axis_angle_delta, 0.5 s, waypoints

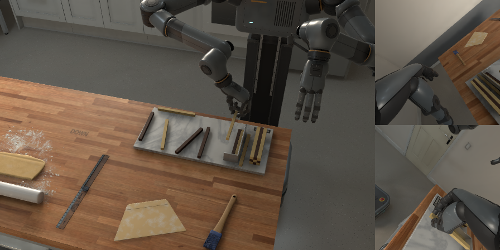R 496 -57 1000, 6 -5 -100, -2 100 -5, 6, tips 17 35 123, 24 58 125, 6 57 125, -13 41 59. L 605 156 1171, 0 0 -100, -100 0 0, 96, tips 17 13 122, 29 -106 123, 6 -107 125, -18 -107 121. Base. Camera 1592 79 1979, -69 -20 -69, -27 96 -2

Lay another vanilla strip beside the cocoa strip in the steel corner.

right position: 0.1 0.2 -1.1; rotation: 0.02 0.00 1.00 1.3; gripper: 0.0; thumb: 0.1 0.6 -0.2; index: 0.0 -0.3 -0.1; middle: 0.0 -0.3 -0.1; ring: 0.0 0.0 0.0
left position: 0.0 0.0 0.0
base: 0.0 0.0 0.0
